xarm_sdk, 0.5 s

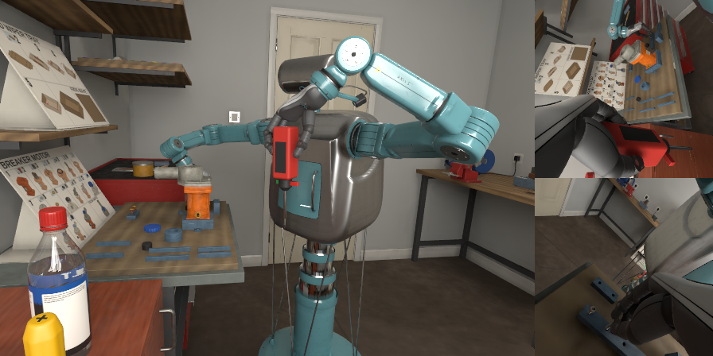R 312 -374 70, 0 0 -100, -87 50 0, 0, tips 15 39 124, 25 55 126, 6 51 125. L 459 270 325, 35 9 -93, -23 97 0, 36, tips 16 -21 124, 22 -72 126, 5 -72 126. Base. Camera 916 751 392, -64 -75 -19, -76 64 3
right.set_servo_cartesian([312.4, -374.3, 69.5, -179.9, 0.0, -119.9])
right.set_gripper_position(0)
right.move_thumb(14.8, 39.1, 124.2)
right.move_index(24.5, 55.5, 125.8)
right.move_middle(6.2, 50.8, 125.3)
left.set_servo_cartesian([458.5, 269.8, 324.6, 179.9, 21.4, -166.7])
left.set_gripper_position(321)
left.move_thumb(15.8, -20.7, 124.2)
left.move_index(21.8, -72.0, 125.7)
left.move_middle(5.2, -72.0, 125.8)
base.move(0.0, 0.0, 0.0)

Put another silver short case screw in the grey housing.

right.set_servo_cartesian([352.4, -331.1, 135.3, -179.5, 2.0, -110.8])
right.move_thumb(15.5, 42.0, 123.4)
right.move_index(23.9, 53.2, 125.2)
right.move_middle(6.1, 50.1, 125.0)
left.set_servo_cartesian([458.2, 269.6, 325.6, 179.9, 21.4, -166.7])
left.set_gripper_position(188)
left.move_thumb(19.8, -46.7, 117.2)
left.move_index(20.3, -52.9, 119.8)
left.move_middle(5.2, -64.1, 123.7)
base.move(0.1, -0.1, 0.0)
